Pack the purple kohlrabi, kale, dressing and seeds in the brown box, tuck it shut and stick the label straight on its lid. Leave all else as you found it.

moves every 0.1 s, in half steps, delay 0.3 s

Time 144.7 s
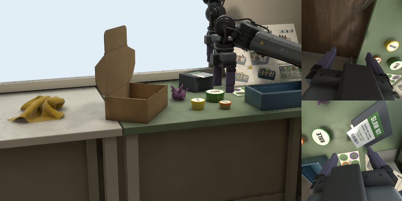C516 R570597748500600500474500597094e614499799 L562598637500600500474500597094e644573611

hold
R500496500 L500496500
R500486500e500486500 L500486500e500486500
R500472500e500470500 L500472500e500470500
R498460501e500460500 L498460501e500460500
R500452500e503458501 L500452500e498458501
R500448500e503458501 L500448500e498458501
R500454500e500460500 L500456500e498458501
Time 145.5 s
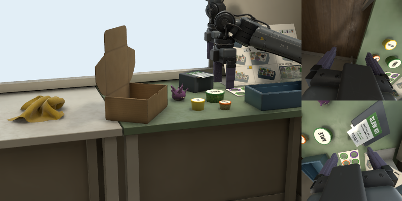C516 R570592748500600500474500597094e614496799 L562593637500600500474500597094e643569611

R500460500e500460500 L500462500e500460500
R500462500e500460500 L502462499e500460500
R500462500e500460500 L500460500e500460500
R500464500e498460501 L500462500e500460500
R500462500e500460500 L500462500e500460500
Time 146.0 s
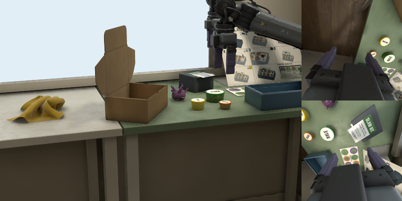C516 R570579748500600500474500597094e615484799 L562580637500600500474500597094e643558611

R500458500e500458500 L500460500e500460500
R500460500e500460500 L500460500e500460500
R500464500e498460501 L500464500e502460499
R503472501e497460499 L500472500e504460499
R500484500e497474499 L500484500e504476499
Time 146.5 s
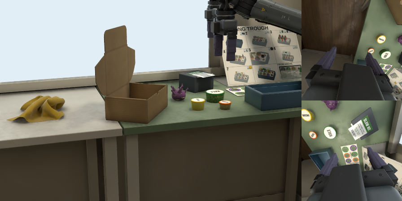C516 R570568748500600500474500597094e614473799 L562569637500600500474500597094e643547611

hold
hold
L500498500
hold
hold
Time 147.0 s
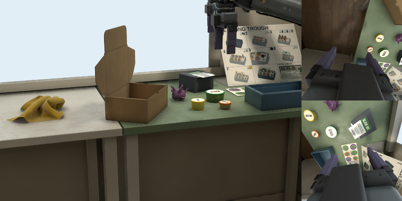C516 R570563748500600500474500597094e614465798 L562564637500600500474500597094e644539611

R516514485499502503500 L512506479496508508460
R534530467497504503500 L524512455495516516460
R552544450497506503500 L537522432493520523460
R556548445495506506500 L541522422490524528500
R561552441494506506500 L543524417489526531500
R561554441494508506500 L544524419489528531460
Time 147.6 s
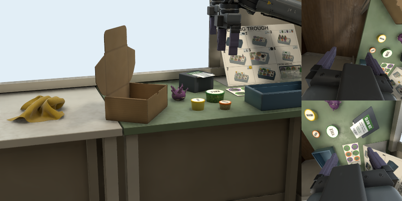C516 R573566745499600499475501597094e614466798 L565566632494600498480501598094e649542606

R559554440495508506500 L544522419488528529463
R561552441495506506500e466538477 L542520420488526529500
R561552441494506506500e473550473 L543520422489526531500
R564552442494508506500 L545522423489526531500
R559552442494508506500 L545520421489526531500e625476537
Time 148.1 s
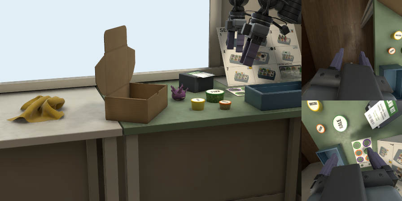C516 R590581729493600495482503598094e606471794 L577572610465593493504509600043e679547589

R556550445495506506500e481566466 L544518419489526531500
R547540456495504504500 L546520419489526531500
R534528467497504503500 L544520426489526531500
R514514483499502503500 L535514443491522524500
R505504494 L525508459495514516500
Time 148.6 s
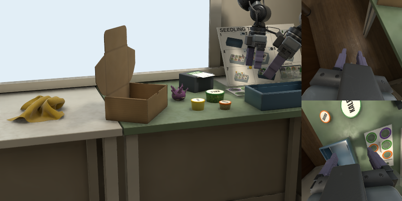C516 R606596713487599491488507599094e598486785 L589577588439579496524524594034e712542592

L511504480499508509500
hold
hold
hold
L500500500
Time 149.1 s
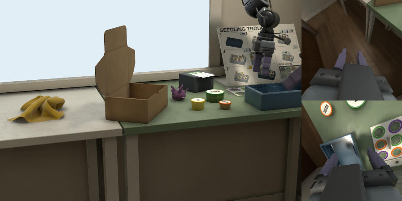C516 R611600708486598490490509599094e597492782 L598581575425566503534535587034e726533584

B504501497
B512502491
L497498499 B522504484
B531505478
B538506472
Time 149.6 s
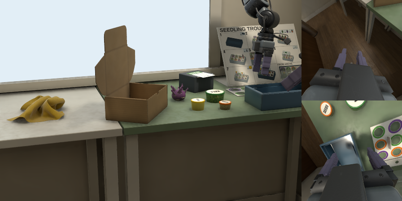C516 R611600708486598490491509599094e597492782 L596581574425566503535535587034e726533583

B545507467
B551508462
B557509459
B562509455
B565509453
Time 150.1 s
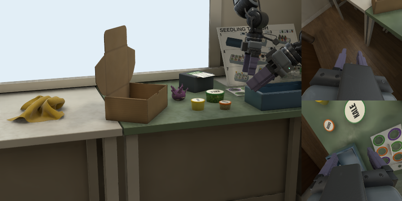C516 R597599707485598491501509600094e591492781 L568581575425566511543536583034e701533572

B566509451
B567509450
B567509450
B567510452
B564510454
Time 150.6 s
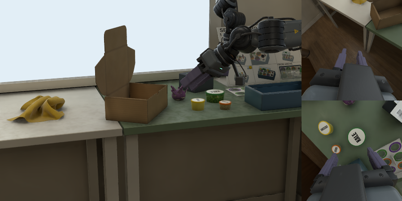C516 R572599707483598494519509598094e581492782 L521581583428566524557536574034e652533556

R500500500 B560509456
B555508459
B549507464
B543506468
B535506474
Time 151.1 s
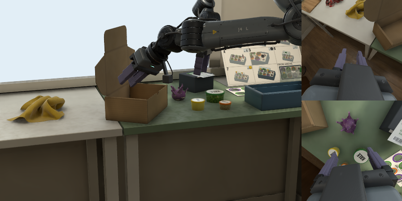C516 R548599713483598497536509593094e570492784 L475581599434566537570536562034e599533549

B527505480
B519503486
B511502492
hold
hold
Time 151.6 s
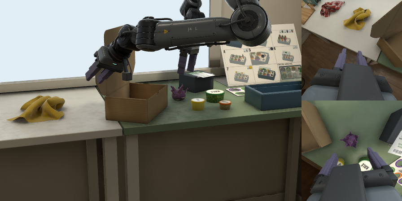C516 R534599718483598499545509589094e563492787 L450581613438566543576536555034e566533550

hold
hold
hold
hold
R496518501501494502500 L499500511503514495500
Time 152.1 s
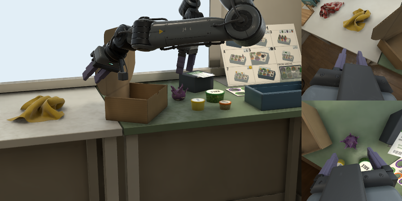C516 R534599718483598499546509588094e562492787 L449581614439566544576535554034e562533551

R491536505501490504500 L498498521505528490500
R489544504501488504500 L497496524507538487500
R491544505503486503500 L502498533507546483500
R489548504501488504500e500528487 L501496535507550481500
R486552502501492504500 L499494536507550481500
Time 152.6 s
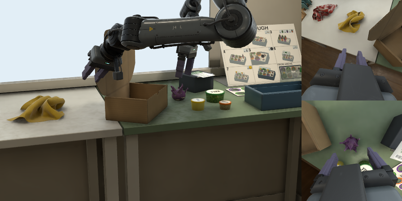C516 R532605719481598499541509591094e562494787 L448581617448567553585531544034e555533547

R488560502 L501494537506550479500
R485562500500500500484 L501494535504550480500
R487554500 L500492534505550482500e371476517
R491540499500500500460 L503492529507548481500e374464518
R496522499500500500460 L502494518505540484500e397462518
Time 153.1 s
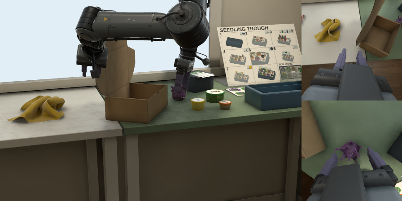C516 R529620719479598499534508594094e560502783 L449579627489568572599513502034e523531541

R500502500500500500460 L501494510503528489500e426470517
R503476501500500500460 L502498506500514494500e462484512
R501454502500500500460
R500444500500500500490 L503500501500502500500
R500446500500500500490e510470518
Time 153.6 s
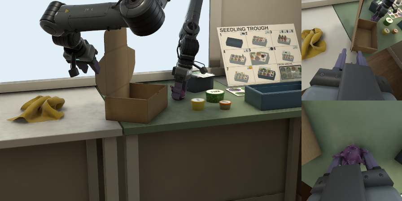C516 R528626719479598499534508594062e556507779 L449578633524564573595501468034e495523545

R500466500500500500490
hold
R499500498
hold
hold
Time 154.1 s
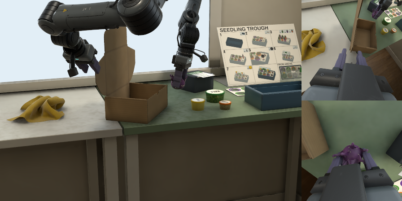C516 R528614719479598499534509594062e559500784 L449578633525564572594500467034e493522546

hold
R484480482500494500500
R465460461500490500500
R450446448500488500500
R447442443500486500500e435504478
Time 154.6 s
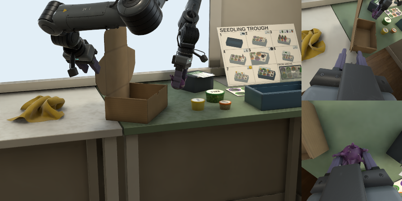C516 R527614719479598499534508594062e559500784 L449578633525564572594500467034e493522546

R441446439500486500500e419508469
R437454434500488500500e411514456
R438470427500492500500e409522443
R436486423502494499500e412528431
R443508419e421534422
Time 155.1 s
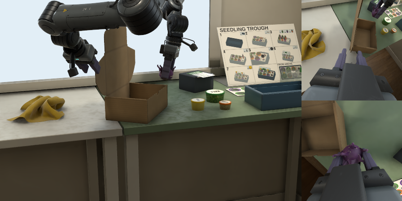C516 R513600704479598496522509597062e545501779 L449578633525564572594500467034e493522546

R451524417500498500500e437534419
R457532415e448534420
R459534416500496500500e456532419
R459536416e464530417
R462540420e471526419
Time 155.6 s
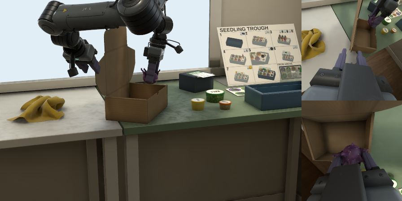C516 R498601682479598495517508598062e523509760 L449578633525564572594500467034e493522546

R468552439498498501500e484524434
R480564462e496522453
R488562483e503520468
R493554492e506516477
R497544499e505512484
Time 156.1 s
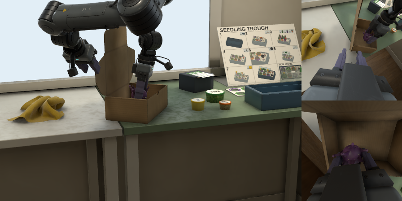C516 R488613662480598495515509598062e514517737 L449578633525564572594500467034e493522546

R501534502501500502520
R501518502
hold
R500504500
hold
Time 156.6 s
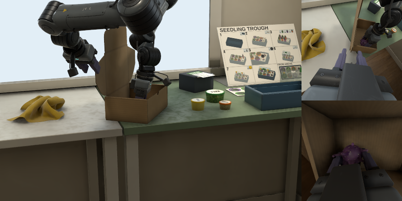C516 R486626660479598495515508598062e515521731 L449578633525564572594500467034e493522546

hold
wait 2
R507472502
R511442503500500500512
R513420507e492480530
R515410508e490476528
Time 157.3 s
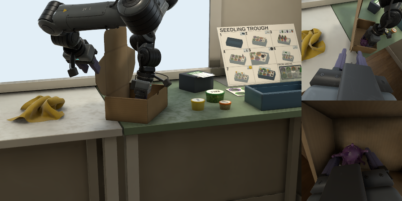C516 R486626660479598495515509598082e515522730 L449578633525564572594500467034e493522546

R516410518498502501500e497476537
R523422528494504502500e507478548
R545448543493506504500
R569472552489508505500
R582482556487508506500
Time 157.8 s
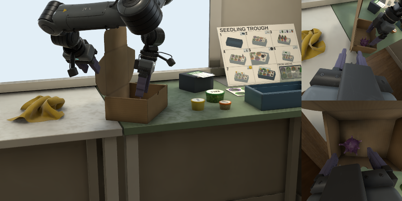C516 R490605662479597494515510598094e514516739 L449578633525564572594500467034e493522546

R583484558487508506500e579474599
R582488556489508505500e580466590
R584496555493508504500e581464579
R588506554502510499500e570474558
R586512555509512495500e556482539
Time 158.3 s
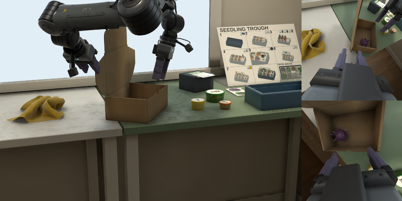C516 R508596676473595485521521596094e529512763 L449578633525564572594500467034e493522546

R588518552510512493500e555488529
R588522552510512493500e560494525
R588522554510512493500e558500518
R588522552511512495500e551508509
R586522555513512494500e550518499
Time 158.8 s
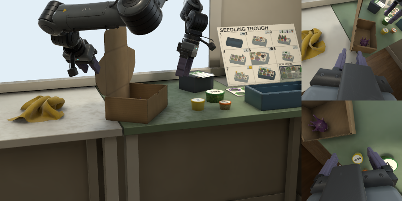C516 R532598691473596491531518593094e548506777 L449578633525564572594500467034e493522546

R586524555513512494500e560522496
R579532553511510495500e572518494
R569540546510508497500e574512496
R541546531506506498500e557510495
R517546516e536508495
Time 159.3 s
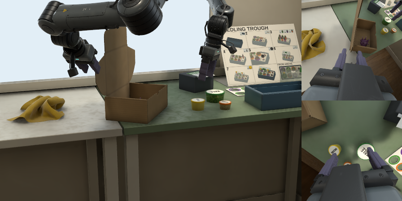C516 R557604706480598504542505591094e564508780 L449578633525564572594500467034e493522546

R502530508e515506495
Re504500499
hold
hold
R496514501503502501500e508508493
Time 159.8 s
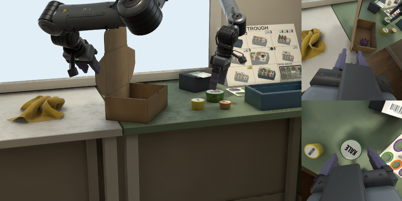C516 R567614713483598509546500589094e578510779 L449578633525564572594500467034e493523546

R492530502e515514489
R492540502e517514488
R491542505500500500494e515514489
R493538504e509512489
R494530502
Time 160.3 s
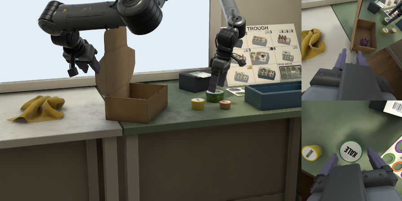C516 R567618714482598510547499588094e579512778 L449578633525564572594500467034e493522546

R497518503
hold
hold
R500498500500500500460
R500500500500500500460
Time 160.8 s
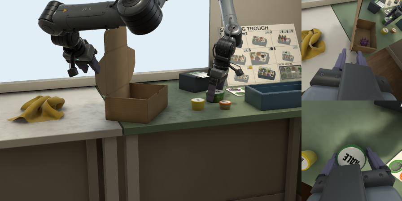C516 R565627715482598510547499588088e581515775 L449578633525564572594500467034e493522546

R500500500500500500490
R500500500500500500490
R500496500500500500490
R500476500
R500454500
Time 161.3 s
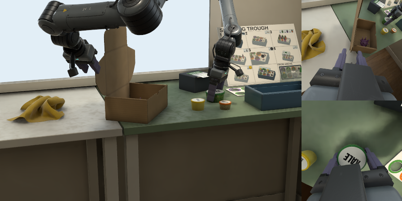C516 R565627715482598510547499588080e581515775 L449578633525564572594500467034e493522546

R501444502
R500448500
R500468500
hold
hold
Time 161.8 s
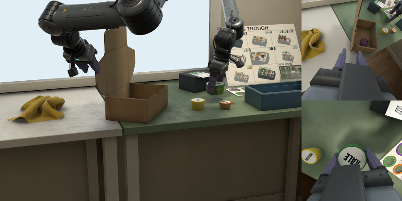C516 R565617715482598510547499588080e583511778 L449578633525564572594500467034e493522546

hold
R473484481500502500500e482510497
R444468463500504500500e470518492
R426458452500504500500e467522487
R423454447500504500500
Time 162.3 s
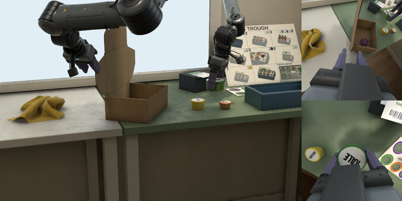C516 R565614714482598511547499588080e584509779 L449578633525564572594500467034e493522546

R420452443500504500500
R418454444500506500500
R414462451498506501500
R407468458499506503500
R399478466501508502500
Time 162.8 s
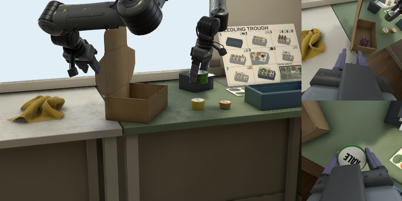C516 R544602700482598511551499586080e578516775 L449578633525564572594500467034e493522546

R389484472501508502500
R396496474500510500500
R397506478501510502500
R393518481501510502500
R398532483500510500500
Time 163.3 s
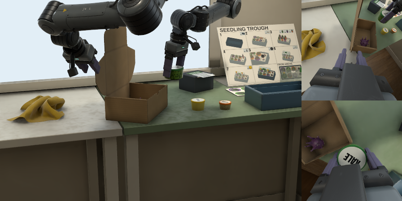C516 R517595690484598512557500582079e584534754 L449578633525564572594500467034e493522546

R403544486500510500500
R410554488501510502500
R426564490501508502500
R446570489501506502500
R470570492
